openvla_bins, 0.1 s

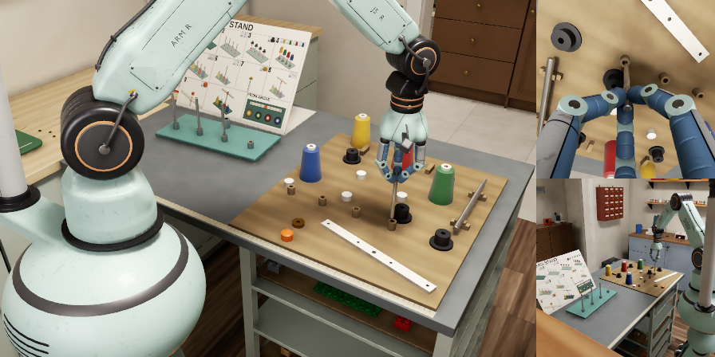R 262 -7 1065, 2 85 53, -77 -32 55, 3, tips 0 -8 146, 9 5 146, -9 4 146. Base. Camera 707, -2 -85 -53

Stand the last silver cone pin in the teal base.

119 108 128 128 128 128 0 128 128 128 128 128 128 128 128 128 128 128 128
